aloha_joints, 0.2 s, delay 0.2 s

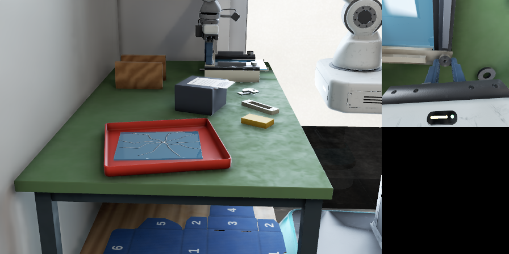R joints 6 28 115 1 36 -18, 534 -48 74, 1 1 -100, -18 98 1, 24. Torso joints 484. Base. Camera 435 1506 402, 9 -93 -34, -99 -10 0
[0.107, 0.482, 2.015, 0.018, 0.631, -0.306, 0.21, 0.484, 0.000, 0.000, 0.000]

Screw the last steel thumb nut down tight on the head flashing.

[0.104, 0.477, 2.026, 0.002, 0.641, 0.692, 0.15, 0.485, 0.000, 0.000, 0.000]
